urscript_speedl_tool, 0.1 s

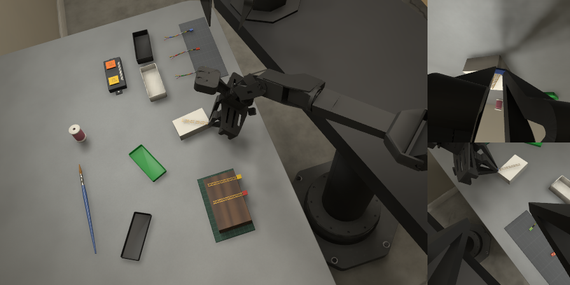R -48 612 686, -19 75 -64, -98 -9 19, 66. L -96 745 510, -63 76 12, -19 0 -98, 9. Camera 1627, -10 85 51, 99 12 0

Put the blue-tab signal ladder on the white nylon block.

speedl(in_tool([0.000, 0.000, 0.000, 0.00, 0.00, 0.00]), a=5) # right
rq_move(0) # right
speedl(in_tool([0.000, 0.000, 0.000, 0.00, 0.00, 0.00]), a=5) # left
rq_move(229) # left
